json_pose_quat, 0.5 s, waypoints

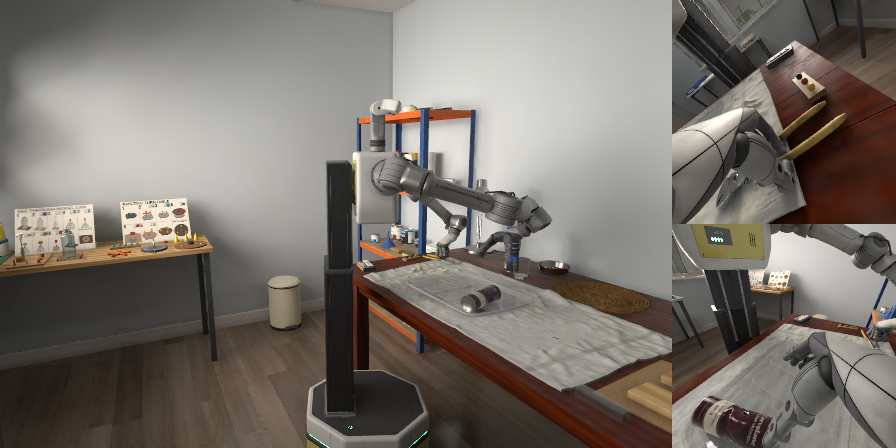R 518 -84 191, -48 -32 -82, -62 79 5, 104, tips 9 -10 133, 25 112 135, 6 113 135, -11 113 131. L 484 543 5, 0 0 -100, 85 53 0, 0, tips 18 -42 121, 19 -64 123, 7 -47 73, -11 -44 65. Base. Camera -145 -1745 660, 1 98 -19, 100 -2 -2
{"right": {"position": [0.518, -0.084, 0.191], "rotation": [0.292, 0.318, -0.899, 0.077], "gripper": 0.104, "thumb": [0.009, -0.010, 0.133], "index": [0.025, 0.112, 0.135], "middle": [0.006, 0.113, 0.135], "ring": [-0.011, 0.113, 0.131]}, "left": {"position": [0.484, 0.543, 0.005], "rotation": [0.001, -0.484, -0.875, 0.001], "gripper": 0.000, "thumb": [0.018, -0.042, 0.121], "index": [0.019, -0.064, 0.123], "middle": [0.007, -0.047, 0.073], "ring": [-0.011, -0.044, 0.065]}, "base": [0.000, 0.000, 0.000]}

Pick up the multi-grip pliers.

{"right": {"position": [0.518, -0.083, 0.190], "middle": [0.007, 0.113, 0.135]}, "left": {"position": [0.488, 0.506, 0.008], "rotation": [0.010, -0.484, -0.875, -0.010], "thumb": [0.021, -0.068, 0.108], "index": [0.024, -0.039, 0.107], "middle": [0.007, -0.048, 0.068], "ring": [-0.011, -0.045, 0.061]}}
